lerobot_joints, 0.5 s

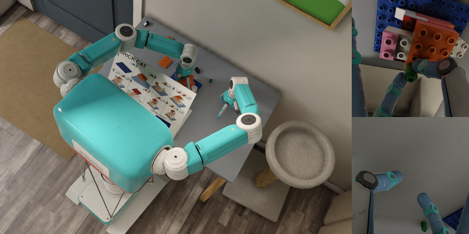R joints 91 47 -105 77 105 -62 -50, 547 -252 87, 0 -1 -100, -5 100 -1, 29, tips 0 -21 123, 96 0 109, 0 21 123, -96 0 108. L joints 84 16 -76 65 -95 84 37, 502 8 105, -3 0 -100, 89 -46 -3, 13, tips 0 12 122, 81 0 120, 0 -13 123, -85 0 117. Torso joints 391. Base. Camera -337 -390 1732, 37 16 -92, 62 -78 11
{"right_j1.pos": 90.8, "right_j2.pos": 47.2, "right_j3.pos": -105.1, "right_j4.pos": 76.6, "right_j5.pos": 105.1, "right_j6.pos": -62.2, "right_j7.pos": -50.5, "right_grip.pos": 23, "right_thumb_x.pos": 0.0, "right_thumb_y.pos": -21.5, "right_thumb_z.pos": 123.4, "right_index_x.pos": 96.1, "right_index_y.pos": 0.0, "right_index_z.pos": 108.7, "right_middle_x.pos": 0.0, "right_middle_y.pos": 21.3, "right_middle_z.pos": 123.3, "right_ring_x.pos": -96.3, "right_ring_y.pos": 0.0, "right_ring_z.pos": 108.2, "left_j1.pos": 83.9, "left_j2.pos": 16.2, "left_j3.pos": -75.9, "left_j4.pos": 64.9, "left_j5.pos": -95.4, "left_j6.pos": 84.3, "left_j7.pos": 37.1, "left_grip.pos": 10, "left_thumb_x.pos": 0.0, "left_thumb_y.pos": 12.5, "left_thumb_z.pos": 122.0, "left_index_x.pos": 81.3, "left_index_y.pos": 0.0, "left_index_z.pos": 119.9, "left_middle_x.pos": 0.0, "left_middle_y.pos": -13.5, "left_middle_z.pos": 123.0, "left_ring_x.pos": -85.2, "left_ring_y.pos": 0.0, "left_ring_z.pos": 117.4, "t1.pos": 390.8, "forward.pos": 0.0, "left.pos": 0.0, "turn_left.pos": 0.0}

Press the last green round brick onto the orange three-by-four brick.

{"right_j1.pos": 90.8, "right_j2.pos": 47.2, "right_j3.pos": -105.1, "right_j4.pos": 76.6, "right_j5.pos": 105.1, "right_j6.pos": -62.1, "right_j7.pos": -50.4, "right_grip.pos": 24, "right_thumb_x.pos": 0.0, "right_thumb_y.pos": -21.2, "right_thumb_z.pos": 123.4, "right_index_x.pos": 96.1, "right_index_y.pos": 0.0, "right_index_z.pos": 108.7, "right_middle_x.pos": 0.0, "right_middle_y.pos": 21.7, "right_middle_z.pos": 123.3, "right_ring_x.pos": -96.0, "right_ring_y.pos": 0.0, "right_ring_z.pos": 108.5, "left_j1.pos": 86.0, "left_j2.pos": 17.9, "left_j3.pos": -74.6, "left_j4.pos": 67.0, "left_j5.pos": -93.7, "left_j6.pos": 86.7, "left_j7.pos": 37.9, "left_grip.pos": 21, "left_thumb_x.pos": 0.0, "left_thumb_y.pos": 19.6, "left_thumb_z.pos": 122.2, "left_index_x.pos": 93.5, "left_index_y.pos": 0.0, "left_index_z.pos": 110.7, "left_middle_x.pos": 0.0, "left_middle_y.pos": -20.0, "left_middle_z.pos": 122.3, "left_ring_x.pos": -93.9, "left_ring_y.pos": 0.0, "left_ring_z.pos": 111.1, "t1.pos": 390.9, "forward.pos": 0.0, "left.pos": 0.0, "turn_left.pos": 0.0}
